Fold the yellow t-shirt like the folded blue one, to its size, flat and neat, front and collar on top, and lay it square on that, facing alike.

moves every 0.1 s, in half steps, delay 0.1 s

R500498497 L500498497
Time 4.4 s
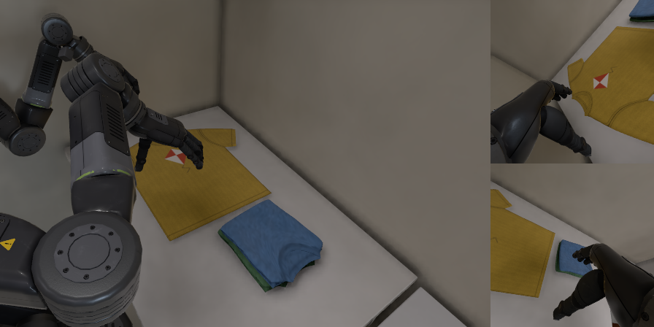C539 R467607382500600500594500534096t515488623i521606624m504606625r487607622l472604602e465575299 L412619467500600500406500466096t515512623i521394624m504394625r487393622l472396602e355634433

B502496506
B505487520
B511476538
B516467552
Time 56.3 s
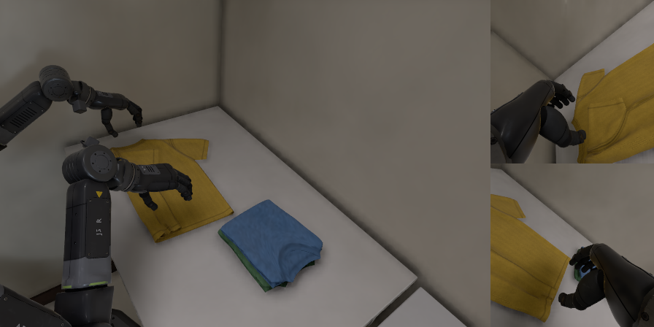C539 R466639387515598511580481557055t515513625i521583626m504583626r488583622l472585609e448634299 L423638456515598511420519444058t515489624i521416625m504416625r487415622l472413609e335634408

R544504527496500507500t500502500l500499500e522488526 L562502523496500507500t500501500m500501500r500501500
R542504526496500507500t500507499i500498499m500498499r500498500l500499500e520488526 L562502523496500507500t500501500m500501500r500501500l500501500
R544504524497502506500t500500499i500500499m500499500 L562504523494500506500
R541504524497500506500t500504500i500497500m500497500r500498500l500498500 L562504523496500504500t500499500r500501500l500501500
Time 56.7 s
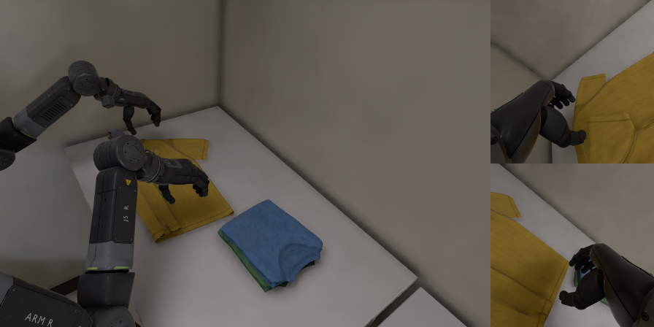C539 R475640393510599507581488557050t515516624i521581625m504581625r488581622l472583609e452631305 L436639461510599507419512443058t515490624i521417625m504417625r487416622l472414609e350633416

R541504524497500506500t500498500m500499500 L559504523497500506500m500501500
R541506524497500506500t500499500m500498500r500498500e530480521 L559506523499500504500r500501500
R541508524499500504500l500499500e531478520 L559510523499500504500i500501500
R542510526497500503500m499500500l500499500e522480520 L559512523497500503500r500501500l500501500
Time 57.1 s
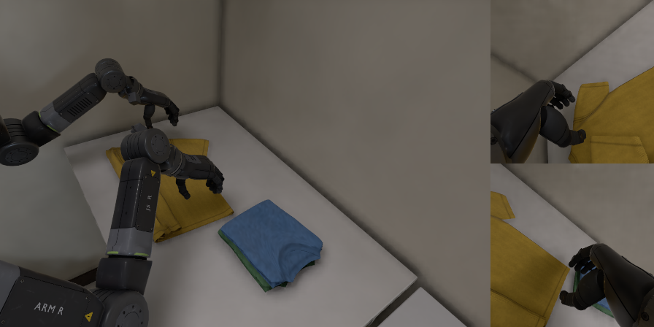C539 R483642399506600505582492557049t515515624i521579625m504579625r488579622l472582609e458627309 L448642467506600505418508443057t515489624i521417625m504417625r487417622l472415609e363630420

R541512524497500503500t500505500i500497500m500499500l500499500e514484523 L558514524497500503500m500501500
R539512526499500504500t500502500i500498500r500498500l500498500e514484523 L556518523497500503500t500499500
R538514524t500503500i500498500m500498500 L555520522499500504500i500501500
R537512523499500501500t500499500 L552518522
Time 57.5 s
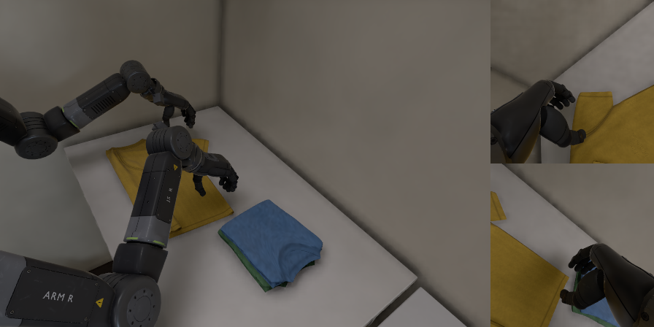C539 R492645404503600503582496557045t515518624i521577625m504578625r488578622l472580609e461624314 L460646472503600502418504443055t515488624i521418625m504418625r487417622l472416609e374625424

R531512517499500501500m500499500 L545518520500500500500
R525508514t500500501 L535514516500500500500t500499500r500501500
R518508510 L525510511
R513504507500500500500 L520506506500500500500
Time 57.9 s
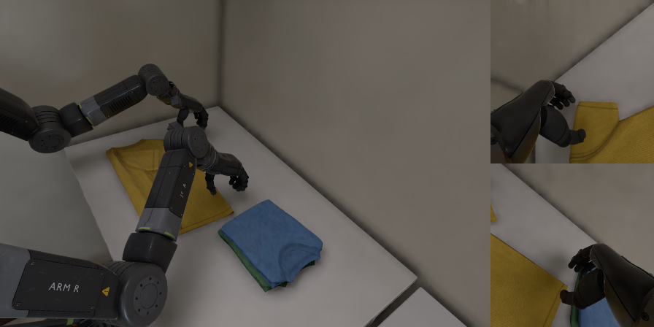C539 R497648408503600502582497558044t515517625i521576625m504577625r488577622l472579609e462621318 L468649476502600502418503443054t515488624i521418625m504418625r487418622l472416609e381622425

R506502503 L510502501
Rt500500499
hold
hold
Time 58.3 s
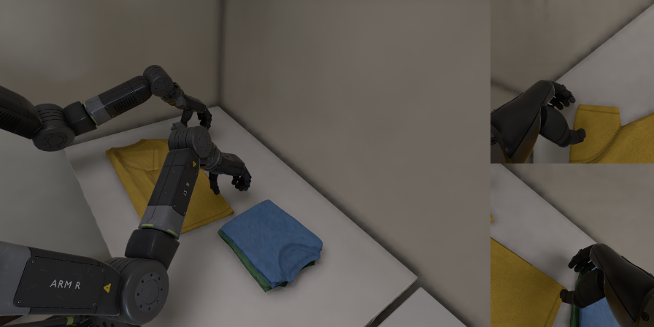C539 R498648409502600501582497558044t515518624i521576625m504577625r488577622l472579609e462621318 L470650476502600501418503443054t515487624i521418625m504418625r488418622l472416609e383621425

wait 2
R500496497 L497498497
R496496496 L494496497
R496494496
hold
